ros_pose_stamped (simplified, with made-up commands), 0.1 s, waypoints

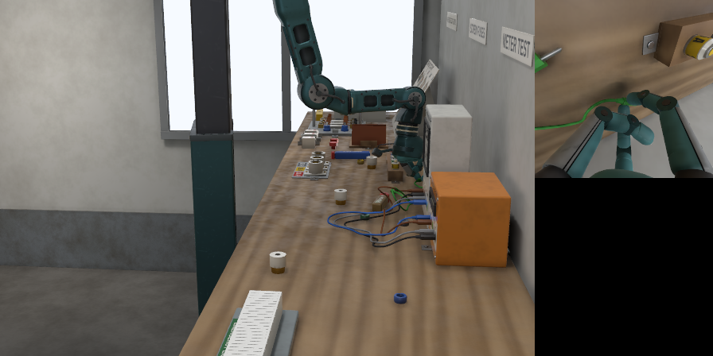R 461 53 877, 38 32 -87, 65 57 50, 19, tips 0 29 105, 12 7 150, -9 5 148. Base. Camera -57 -1872 1398, 4 97 -25, 100 -5 -2
pose: {position: {x: 0.4610, y: 0.0533, z: 0.8773}, orientation: {x: 0.399, y: 0.880, z: 0.233, w: 0.108}}
gripper: {position: 0.0194}
thumb: {thumb_x: 0.0000, thumb_y: 0.0294, thumb_z: 0.1054}
index: {index_x: 0.0122, index_y: 0.0070, index_z: 0.1497}
middle: {middle_x: -0.0092, middle_y: 0.0053, middle_z: 0.1484}
base: {forward: 0.0000, left: 0.0000, turn_left: 0.000}

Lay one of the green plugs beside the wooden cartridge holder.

pose: {position: {x: 0.4451, y: 0.0625, z: 0.8619}, orientation: {x: 0.374, y: 0.891, z: 0.239, w: 0.099}}
gripper: {position: 0.0160}
thumb: {thumb_x: 0.0000, thumb_y: 0.0293, thumb_z: 0.1058}
index: {index_x: -0.0073, index_y: -0.0043, index_z: 0.1364}
middle: {middle_x: 0.0096, middle_y: -0.0056, middle_z: 0.1336}
base: {forward: -0.0005, left: 0.0000, turn_left: -0.001}
